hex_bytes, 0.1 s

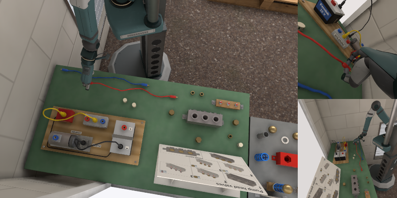R -310 1102 426, -21 98 -6, -19 -10 -98, 1, tips 17 34 106, 21 57 108, 6 45 63. Base. Camera 1174, 1 96 30, 100 -1 0

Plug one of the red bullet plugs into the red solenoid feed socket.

89984779178A8C68D0FFF800800800800800800800800800800800800
